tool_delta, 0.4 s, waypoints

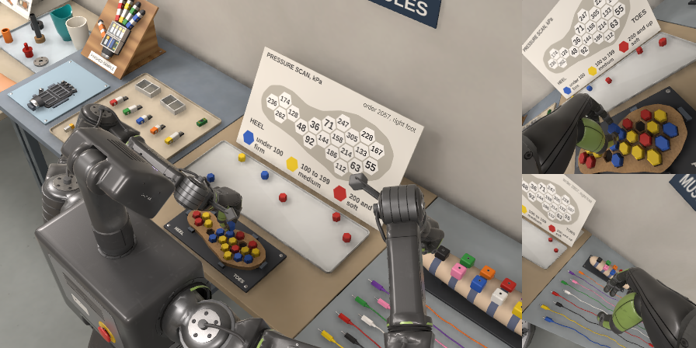R 229 1014 768, -15 98 -11, 70 18 69, 38, tips 15 21 124, 24 73 125, 6 73 125, -10 40 66, -21 39 59. L -133 1306 1107, 0 100 -1, -61 -1 -79, 7, tips 15 -31 125, 16 -62 126, 6 -44 69, -10 -41 61, -21 -40 55. Base. Camera 1373, -3 71 70, 100 4 0

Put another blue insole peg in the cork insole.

R500500500500500500499t500500500i500501500m500500500r500500500l500500500 L450525505500500513493t500493498i501507498m500500500r500500500l500500500 B500500500
